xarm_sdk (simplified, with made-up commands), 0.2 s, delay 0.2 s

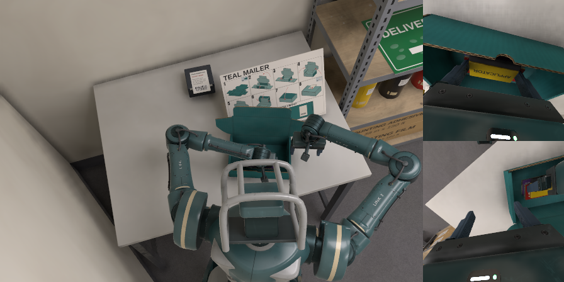R 433 -111 937, 1 0 -100, -14 99 0, 86. L 406 54 846, 35 4 -94, -13 99 0, 99. Base. Camera -243 -17 2324, 42 17 -89, 23 -97 -8
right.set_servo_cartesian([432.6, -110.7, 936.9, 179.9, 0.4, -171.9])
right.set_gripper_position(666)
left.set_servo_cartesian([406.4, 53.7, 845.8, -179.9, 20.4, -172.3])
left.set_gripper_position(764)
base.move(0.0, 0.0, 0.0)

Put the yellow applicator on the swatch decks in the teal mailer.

right.set_servo_cartesian([432.7, -110.7, 937.0, 179.9, 0.4, -171.9])
left.set_servo_cartesian([406.6, 53.9, 845.8, -179.3, 19.9, -172.1])
left.set_gripper_position(850)
